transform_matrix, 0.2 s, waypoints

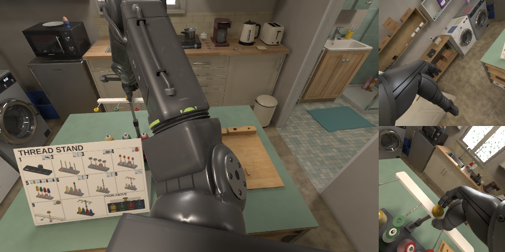R 427 -674 310, 6 3 -100, 42 -91 0, 36, tips 12 15 104, 20 63 105, 6 64 105, -8 35 53, -18 33 48. L 447 157 581, 0 0 -100, -100 0 0, 81, tips 13 10 103, 18 -89 104, 3 -90 105, -11 -90 102, -24 -88 86. Base. Head -80 42. Camera 68 -84 725, 13 -73 -67, -98 -17 0
right matrix: 0.907 0.418 0.058 0.427 0.417 -0.909 0.027 -0.674 0.064 -0.001 -0.998 0.310; gripper: 0.036; thumb: 0.012 0.015 0.104; index: 0.020 0.063 0.105; middle: 0.006 0.064 0.105; ring: -0.008 0.035 0.053; little: -0.018 0.033 0.048
left matrix: 0.001 -1.000 -0.001 0.447 -1.000 -0.001 0.001 0.157 -0.001 0.001 -1.000 0.581; gripper: 0.081; thumb: 0.013 0.010 0.103; index: 0.018 -0.089 0.104; middle: 0.003 -0.090 0.105; ring: -0.011 -0.090 0.102; little: -0.024 -0.088 0.086
base: 0.000 0.000 0.000
head: -1.397 0.734

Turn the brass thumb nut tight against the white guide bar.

right matrix: 0.907 0.418 0.057 0.427 0.417 -0.909 0.027 -0.674 0.063 -0.001 -0.998 0.315; ring: -0.008 0.035 0.054; little: -0.018 0.033 0.049
left matrix: 0.001 -1.000 0.000 0.446 -1.000 -0.001 0.001 0.157 -0.001 0.000 -1.000 0.581
